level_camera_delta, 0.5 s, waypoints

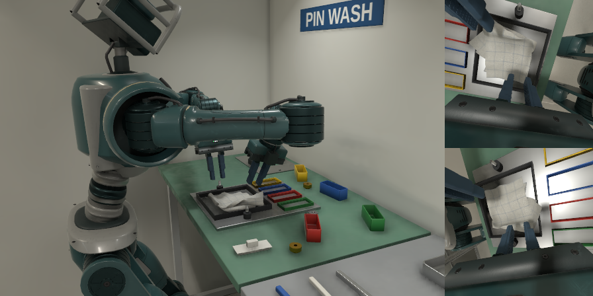R 82 392 1034, -35 93 11, 88 29 37, 22. L -30 391 1086, 9 97 -21, -94 1 -35, 22. Base. Camera 484, -1 27 96, 100 4 0

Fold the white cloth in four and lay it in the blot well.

R546528554463489533500 L500500500500500500500 B500500500
